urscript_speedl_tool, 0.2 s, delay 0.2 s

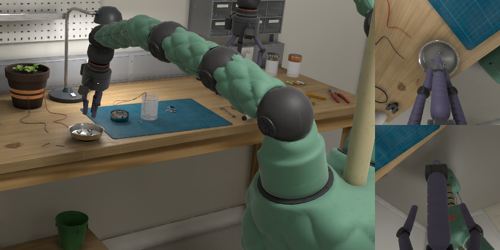R 207 464 1888, 0 100 0, 83 0 56, 102. L -243 632 1800, -14 98 16, 97 9 23, 20. Camera 719, 3 34 94, 100 -8 0

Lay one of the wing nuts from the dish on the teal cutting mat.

speedl(in_tool([-0.002, 0.001, -0.001, 0.00, 0.00, 0.00]), a=5) # right
rq_move(0) # right
speedl(in_tool([0.000, 0.000, 0.000, 0.00, 0.00, 0.00]), a=5) # left
rq_move(204) # left
